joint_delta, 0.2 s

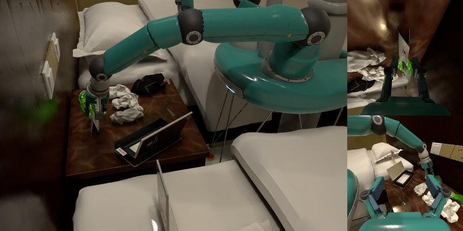R joints 42 37 142 79 69 -11, 374 -152 235, 49 87 -7, 87 -49 2, 96. L joints -7 83 44 5 41 88, 690 -11 31, 20 -41 -89, 97 0 22, 34. Torso joints 399. Camera 629 910 608, -20 -80 -56, -97 24 0

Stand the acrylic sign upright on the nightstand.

L505413607504480491514
